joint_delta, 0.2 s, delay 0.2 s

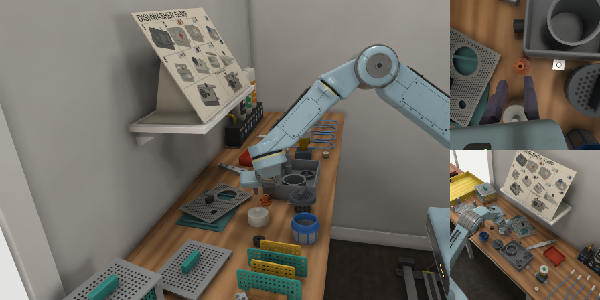R joints -1 44 22 91 -78 75 -75, 635 37 61, 15 -53 -83, -96 -27 0, 30. Torso joints 453. Camera 408 931 572, 34 -86 -37, -94 -33 -9

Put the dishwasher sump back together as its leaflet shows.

R505503498503499489508500
